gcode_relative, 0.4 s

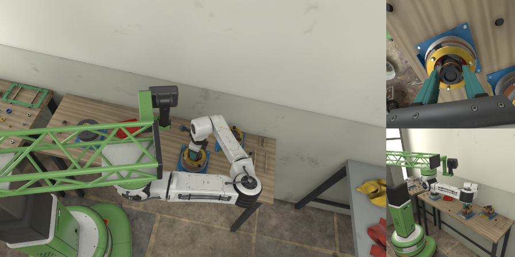R 600 233 102, 0 0 -100, 53 85 -1, 46. Base. Camera 374 -378 1313, 16 52 -84, 98 -15 10

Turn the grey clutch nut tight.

G91 G1 X0.0 Y0.0 Z0.0 A0.0 B0.1 C21.0 S46.3
